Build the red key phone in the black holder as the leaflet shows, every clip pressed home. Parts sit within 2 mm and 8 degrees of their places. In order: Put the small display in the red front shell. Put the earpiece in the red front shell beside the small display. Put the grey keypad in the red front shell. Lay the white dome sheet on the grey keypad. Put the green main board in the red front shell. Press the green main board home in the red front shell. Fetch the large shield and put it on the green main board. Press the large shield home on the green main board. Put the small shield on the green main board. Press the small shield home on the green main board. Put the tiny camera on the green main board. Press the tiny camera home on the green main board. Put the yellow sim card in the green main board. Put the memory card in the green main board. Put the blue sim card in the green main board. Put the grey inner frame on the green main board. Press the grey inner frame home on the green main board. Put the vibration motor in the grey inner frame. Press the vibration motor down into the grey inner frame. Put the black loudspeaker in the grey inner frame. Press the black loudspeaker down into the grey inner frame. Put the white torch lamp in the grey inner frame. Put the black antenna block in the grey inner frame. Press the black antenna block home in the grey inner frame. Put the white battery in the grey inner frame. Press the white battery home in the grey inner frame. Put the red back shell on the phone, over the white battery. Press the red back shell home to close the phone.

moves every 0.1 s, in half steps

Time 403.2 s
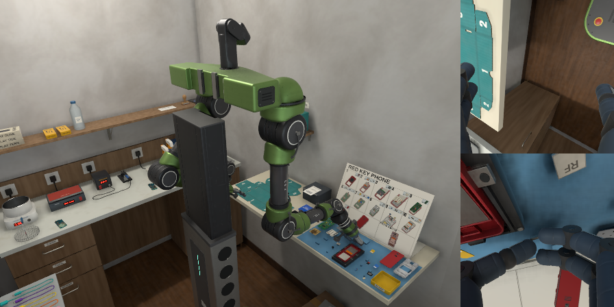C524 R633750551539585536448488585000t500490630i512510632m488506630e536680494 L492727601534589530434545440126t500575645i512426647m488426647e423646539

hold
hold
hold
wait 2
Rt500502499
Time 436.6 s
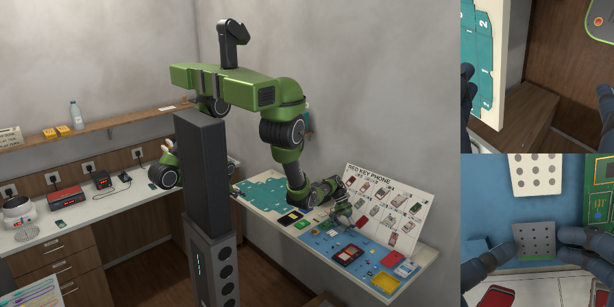C524 R627752575502600497444503583039t500472630i512528631m488527631e564671527 L492727601534589530434545440126t500575645i512426647m488426647e423646539

hold
Rt500505500i500495500m500495500
hold
Rt500505500i500495500m500495500
Rt500501500i500499500m500499500
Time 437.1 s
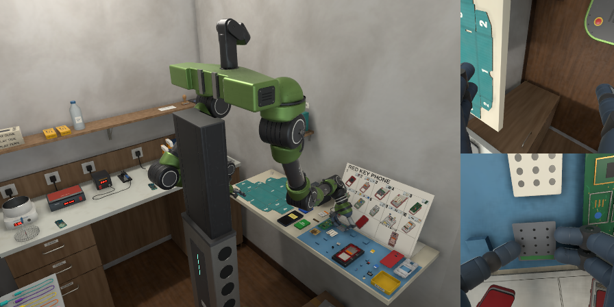C524 R627752575502600497444503583031t500476630i512524631m488523631e564671527 L492727601534589530434545440126t500575645i512426647m488426647e423646539

Rt500502499i500499499m500499499
Rt500503498i500499499m500499499
hold
Rt500503499i500497500m500497500
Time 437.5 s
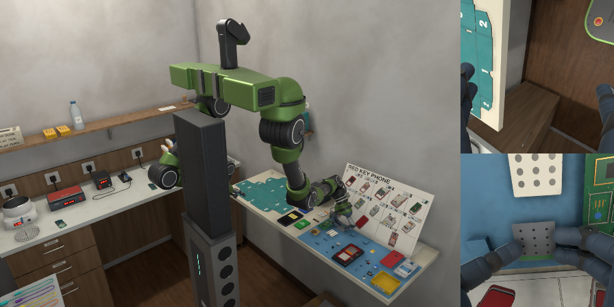C524 R627752575502600497444503583028t500477629i512523630m488523630e564671527 L492727601534589530434545440126t500575645i512426647m488426647e423646539

Rm500497500
Ri500498500
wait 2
R498498500
R498494500
R498488500
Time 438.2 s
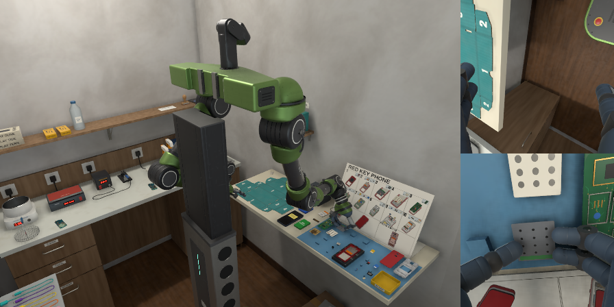C524 R627751575502600497444503583028t500477629i512522631m488522631e564671527 L492727601534589530434545440126t500575645i512426647m488426647e423646539

R498482496
R495480484
R490478463
R482480433500498500500
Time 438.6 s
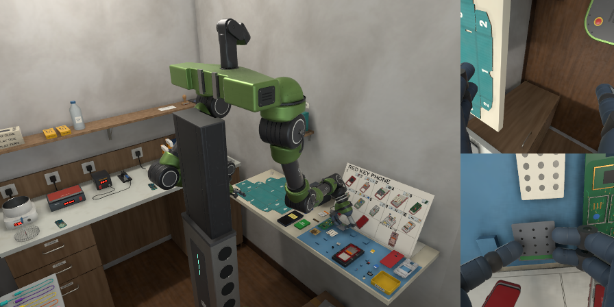C524 R626749572502600497444503583028t500477629i512522631m488522631e562673524 L492727601534589530434545440126t500575645i512426647m488426647e423646539

R473480404
R465484382502496500500
R460486367
R458490359502496500500
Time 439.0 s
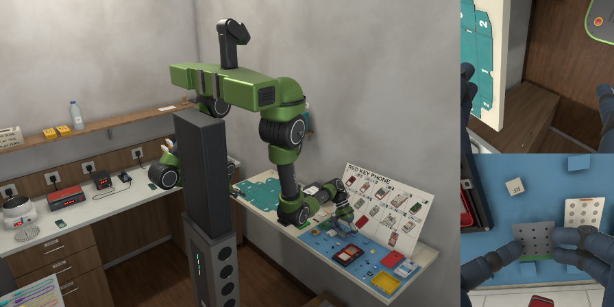C524 R621746555502600499443502582028t500477629i512522631m488522631e553678511 L492727601534589530434545440126t500575645i512426647m488426647e423646539

R458492357
R458496361
R461500370500498502500
R466504392
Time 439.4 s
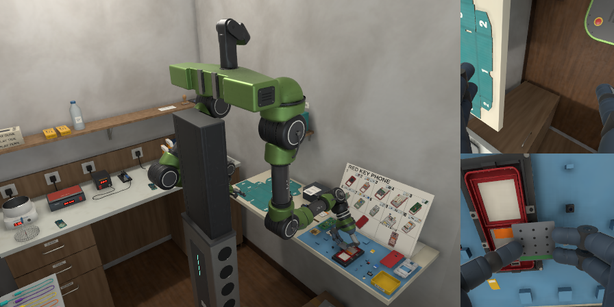C524 R616746534501600499442501581028t500477629i512522631m488522631e539680497 L492727601534589530434545440126t500575645i512426647m488426647e423646539

R475506416500498500500
R481508443
R488510461
hold
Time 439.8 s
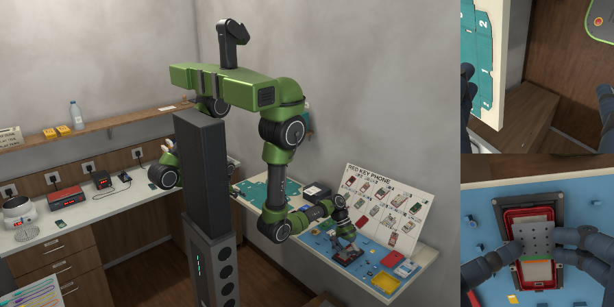C524 R613747525502600500441501581028t500477629i512522631m488522631e532680491 L492727601534589530434545440126t500575645i512426647m488426647e423646539

hold
hold
hold
R500502498500498502500
hold
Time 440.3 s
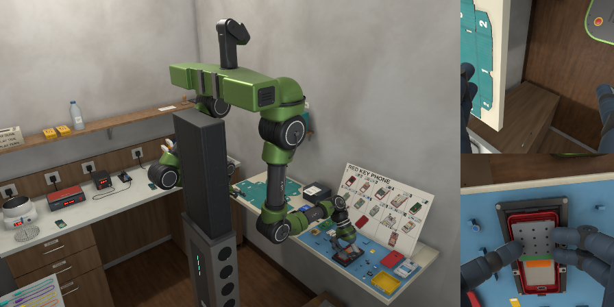C524 R613747524501600499441501581028t500477629i512522631m488522631e531680491 L492727601534589530434545440126t500575645i512426647m488426647e423646539

R502504498
R502506500
hold
Rt500502499m500498499
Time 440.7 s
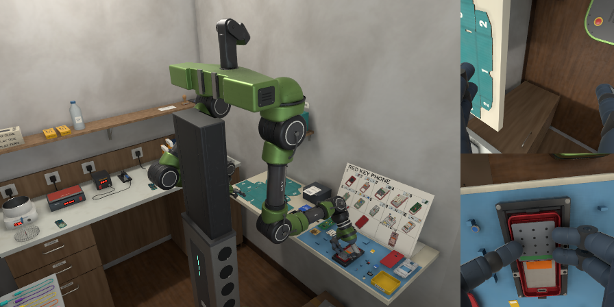C524 R613748524501600499441501580028t500477629i512522631m488522631e531680491 L492727601534589530434545440126t500575645i512426647m488426647e423646539

Rt500501500i500499500m500499500
Rt500499500i500501500m500501500
Rt500498500i500503500m500503500
Rt500497500
hold
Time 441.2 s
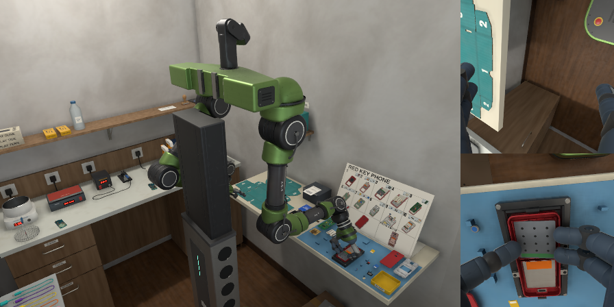C524 R613748524501600499441501580032t500476629i512524631m488524631e531680491 L492727601534589530434545440126t500575645i512426647m488426647e423646539

hold
Rt500499500
Rt500499500
hold
hold
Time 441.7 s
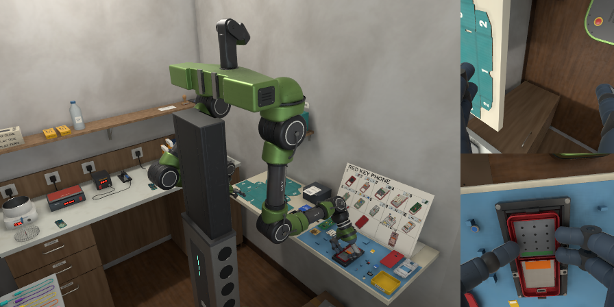C524 R613748524501600499441501580034t500474629i512525631m488525631e531680491 L492727601534589530434545440126t500575645i512426647m488426647e423646539

R500496500
R500490502t500499501
R499486518
R498486538
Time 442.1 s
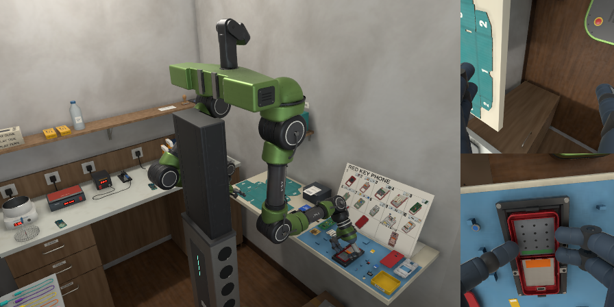C524 R613747524501600499441501580035t500473630i512525631m488525631e531680491 L492727601534589530434545440126t500575645i512426647m488426647e423646539

R498486572500502500500
R498488600498504500500
R499490626498506500500
R498492638498506500500
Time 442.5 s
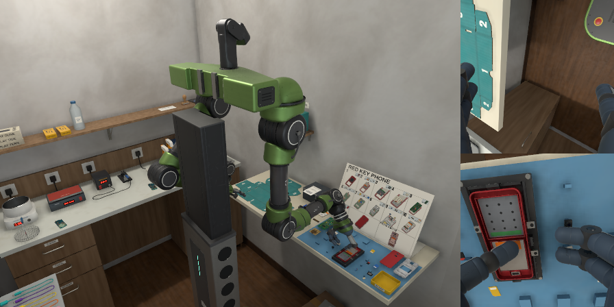C524 R613745537501600499442502581035t500473630i512525631m488525631e538680495 L492727601534589530434545440126t500575645i512426647m488426647e423646539

R496496642498506500500
R496498638498506500500
R495500616
R497502592500504500500
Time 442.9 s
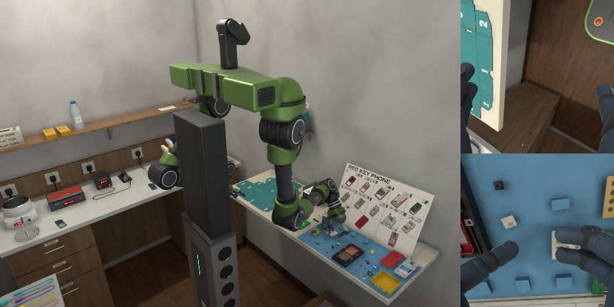C524 R612745555502600497444503583035t500473630i512525631m488525631e548679507 L492727601534589530434545440126t500575645i512426647m488426647e423646539

R498504562
R498506540
R499506522
hold
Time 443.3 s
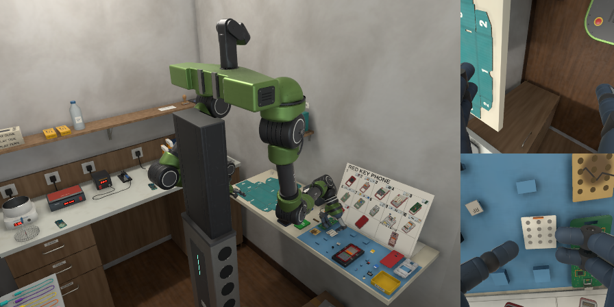C524 R612746566502600497445503584035t500473630i512525631m488525631e551678513 L492727601534589530434545440126t500575645i512426647m488426647e423646539

hold
hold
hold
R498512500500502500500
R498524500
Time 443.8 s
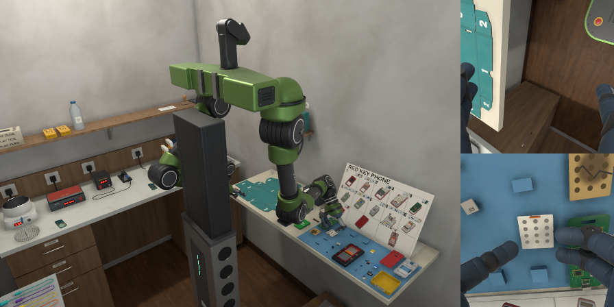C524 R612747567501600497445503584035t500473630i512525631m488525631e552677514 L492727601534589530434545440126t500575645i512426647m488426647e423646539

R498532500
R500530500
R500522500
R500514498
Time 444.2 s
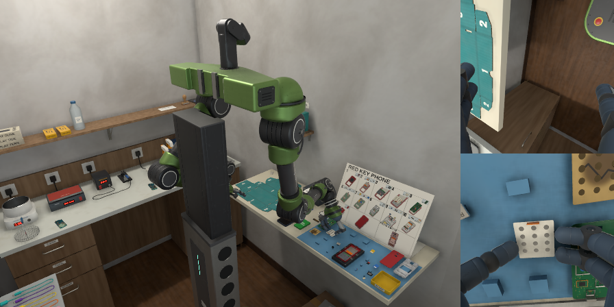C524 R612751567501600497446503584035t500473630i512525631m488525631e552677515 L492727601534589530434545440126t500575645i512426647m488426647e423646539

hold
hold
hold
Rt500505500i500496500m500496500
